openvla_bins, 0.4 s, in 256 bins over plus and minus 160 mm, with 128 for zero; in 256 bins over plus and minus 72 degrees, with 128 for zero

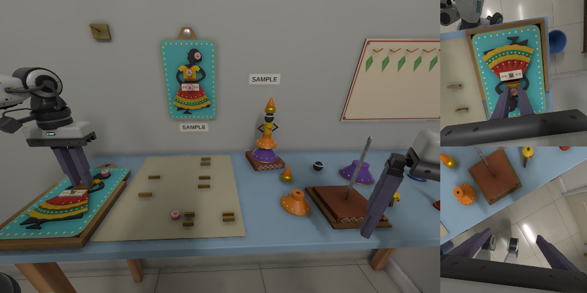R 294 149 242, 0 90 44, 81 26 -53, 128. L -386 96 482, 0 89 45, -100 2 -3, 20. Base. Head 36 26. Camera 334, 0 -90 -44

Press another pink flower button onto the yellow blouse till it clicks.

128 128 128 128 128 128 255 128 132 130 128 128 128 0 128 128 128 128 128
